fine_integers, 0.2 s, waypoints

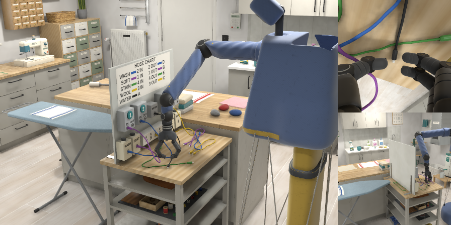R 691 -2 58, -8 12 -99, -91 -41 2, 27, tips 0 -25 159, 15 24 160, -15 24 160. Base. Camera -515 1993 1134, 49 -81 -32, -86 -51 -2
69096,-189,5760,-25853,16664,2062,2654,0,-2516,15858,1517,2365,16000,-1517,2410,16004,0,0,0

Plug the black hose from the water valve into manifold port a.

69163,-10,2282,-25671,16819,1958,2627,0,-2504,15856,1517,2388,16009,-1517,2384,15991,-5,-6,-4
